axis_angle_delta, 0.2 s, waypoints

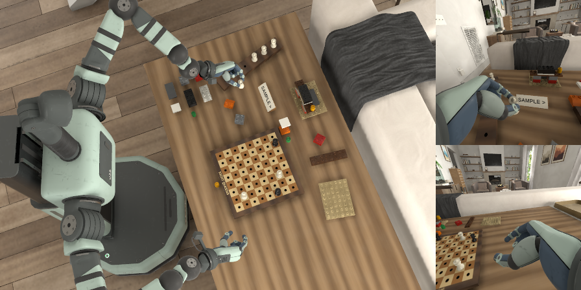R 509 -241 159, 26 72 -65, 94 -34 1, 18, tips 13 18 104, 13 61 105, 5 36 62, -8 33 55. L 551 300 117, 51 -42 -75, -65 -76 -1, 4, tips 13 -28 104, 13 -52 105, 6 -37 53, -9 -36 47. Base. Camera 595 -526 1868, -7 32 -94, 99 -5 -9

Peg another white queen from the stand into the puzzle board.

right position: 0.0 0.0 0.0; gripper: 1.8; thumb: 0.0 0.0 0.0; middle: 0.0 0.0 0.0; ring: 0.0 0.0 -0.1
left position: -0.9 -5.6 -0.1; rotation: 0.00 0.01 -1.00 9.8; gripper: 0.0; thumb: 0.1 -1.1 -0.3; index: 0.2 1.0 -0.3; middle: 0.0 0.0 0.0; ring: 0.0 0.0 0.1
base: 0.0 0.0 0.0
